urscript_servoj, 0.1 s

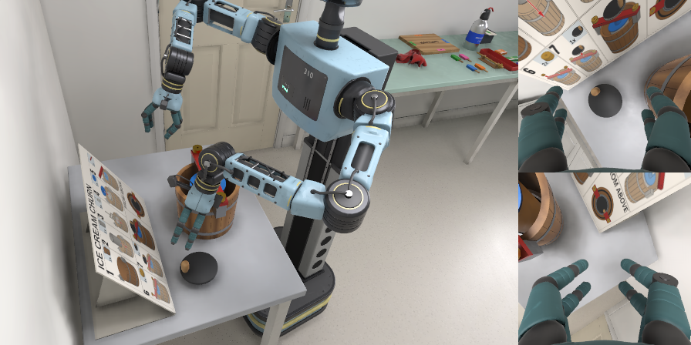R joints 106 61 -112 125 75 -69 101, 462 -203 229, 33 4 -94, 78 -56 26, 43, tips 18 -29 131, 19 29 131, -19 29 131, -19 -28 130. L joints 68 41 -79 105 57 -81 111, 518 133 161, 31 -2 -95, -65 -74 -19, 112, tips 19 65 131, 19 -65 131, -19 -65 131, -19 64 131. Torso joints 770. Base. Camera 797 737 952, -47 -59 -66, -84 53 12
servoj([1.8583, 1.0639, -1.9526, 2.1871, 1.3038, -1.2078, 1.7703]) # right
rq_move(157) # right
set_thumb([0.018, -0.029, 0.131]) # right
set_index([0.019, 0.029, 0.131]) # right
set_middle([-0.019, 0.029, 0.131]) # right
set_ring([-0.019, -0.028, 0.130]) # right
servoj([1.1843, 0.7141, -1.3820, 1.8275, 1.0017, -1.4096, 1.9319]) # left
rq_move(0) # left
set_thumb([0.019, 0.065, 0.131]) # left
set_index([0.019, -0.065, 0.131]) # left
set_middle([-0.019, -0.065, 0.131]) # left
set_ring([-0.019, 0.064, 0.131]) # left
set_torso([0.770])
set_base([0.000, 0.000, 0.0000])

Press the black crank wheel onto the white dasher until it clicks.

servoj([1.8571, 1.0627, -1.9535, 2.1865, 1.3017, -1.2074, 1.7716]) # right
rq_move(158) # right
set_thumb([0.019, -0.029, 0.130]) # right
set_ring([-0.019, -0.029, 0.130]) # right
servoj([1.0807, 0.8260, -1.3648, 1.9227, 0.9113, -1.3473, 2.3403]) # left
set_middle([-0.019, -0.064, 0.132]) # left
set_base([0.000, 0.000, -0.0002])
